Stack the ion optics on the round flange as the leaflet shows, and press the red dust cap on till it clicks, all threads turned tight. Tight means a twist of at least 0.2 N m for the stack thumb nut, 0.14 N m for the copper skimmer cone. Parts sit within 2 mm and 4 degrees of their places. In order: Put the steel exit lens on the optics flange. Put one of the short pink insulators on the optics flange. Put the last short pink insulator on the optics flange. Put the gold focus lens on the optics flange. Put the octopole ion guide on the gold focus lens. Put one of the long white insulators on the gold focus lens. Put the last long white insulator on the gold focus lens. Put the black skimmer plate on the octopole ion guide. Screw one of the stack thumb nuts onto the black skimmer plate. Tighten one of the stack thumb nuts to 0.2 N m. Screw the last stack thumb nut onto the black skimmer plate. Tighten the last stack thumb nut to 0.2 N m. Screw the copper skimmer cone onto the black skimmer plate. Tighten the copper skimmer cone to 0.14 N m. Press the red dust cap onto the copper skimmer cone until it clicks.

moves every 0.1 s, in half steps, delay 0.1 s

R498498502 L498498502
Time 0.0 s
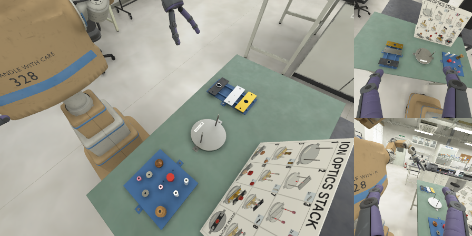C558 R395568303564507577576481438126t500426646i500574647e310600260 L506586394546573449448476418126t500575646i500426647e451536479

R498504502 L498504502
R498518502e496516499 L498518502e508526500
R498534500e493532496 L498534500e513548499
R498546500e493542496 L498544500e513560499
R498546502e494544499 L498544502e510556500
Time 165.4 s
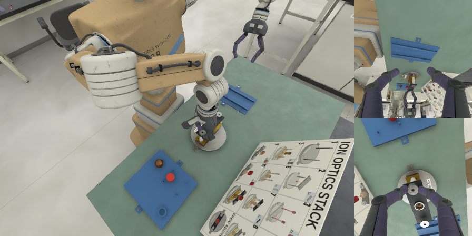C558 R518637320500600500461500592019t500482646i500518646e469550305 L571623407477586455589500455060t500539646i500462646e571558492

R498496502500610498500
R498496502500612498500e502498502
R498496502500610500500e503498505
R498496502500604500500
R498496502500566500500
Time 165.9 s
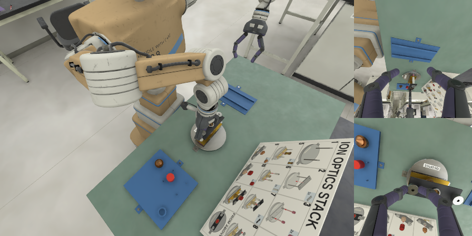C558 R518637320500600499558501582019t500482646i500517646e469550305 L571623407477586455589500455060t500539646i500462646e571558492

R498496502500524500500
hold
hold
Rt500517493i500479491
R498496502500504498500t500524489i500469484
R498496502500530498500t500525488i500467483e499490506
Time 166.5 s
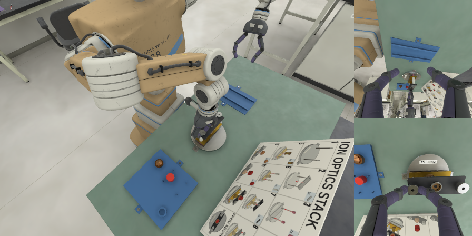C558 R518637320500600500573501569019t500482646i500517646e469551304 L571623407477586455589500455060t500539646i500462646e571558492

R498496502500558500500
R498496502500570500500i500468483e503500503
R498496502500572498500e502496502
R498496502500572498500
R498496502500570500500t500523489i500469484
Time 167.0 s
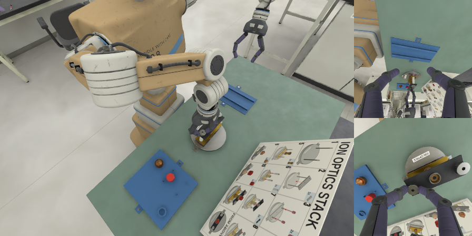C558 R518638320500600500596500528018t500482646i500517646e469550305 L572623407477586455589500455060t500539646i500462646e571558492

R498496502502568500500
R498496502500564498500e502504500
R496496501500562498500e501492506
R498496502500562500500
R498496502500558500500
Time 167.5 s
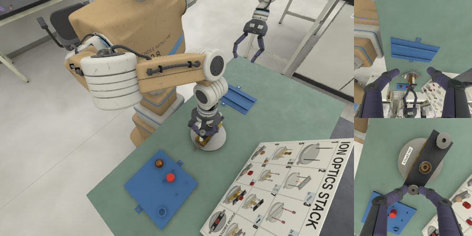C558 R518638320500600500595500468018t500482646i500518646e469550304 L571623407477586455589500455060t500539646i500462646e571558492

R498496502500550500500
R495496497500530500500
R493496494500512500500
hold
hold
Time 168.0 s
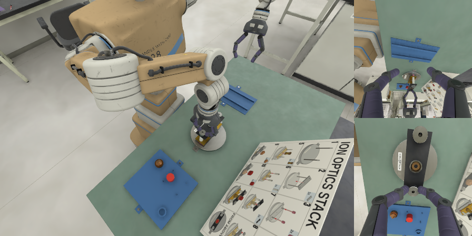C558 R519637321500600501578500438017t500483645i500517646e469552304 L572623407477586455589500455060t500539646i500462646e571558492

Rt500517493i500475489
Rt500506498i500491497
Rt500499500i500501500
Rt500497500i500503500
Rt500496500i500504500
hold
Rt500498500
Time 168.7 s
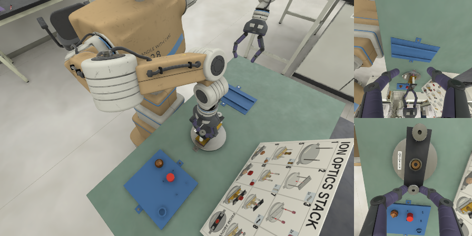C558 R518637320500600500578500437025t500480646i500521647e469552304 L571623407477586455589500455060t500539646i500462646e571558492

Rt500498500
R498498500500492500500
R496498499500452500500e500488508
R497498497500408500500t500499500
R497498497500384500500
